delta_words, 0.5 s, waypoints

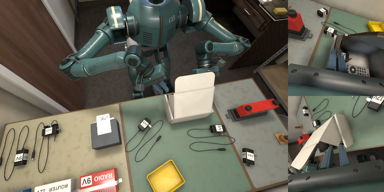R 94 519 286, 60 77 -23, -79 61 -2, 17. L 310 567 299, 16 60 -78, -98 -3 -22, 3. Base. Camera 679, 1 90 44, 100 -1 0

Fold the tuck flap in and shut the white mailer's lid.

R left 8 up 19 near 4 tipaway 27 ccw 4 tipright 21 L right 1 down 2 near 1 tipaway 1 open 1
